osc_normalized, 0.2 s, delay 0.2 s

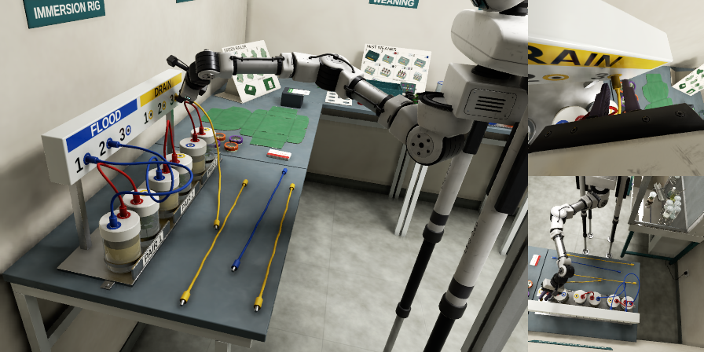R 993 -191 269, 59 -52 -62, 2 -75 66, 23. Camera 484 960 668, 16 -86 -48, -97 -22 8

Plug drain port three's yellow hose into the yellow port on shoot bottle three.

[-0.201, 0.002, 0.101, 0.313, -0.119, -0.233, 0.59]
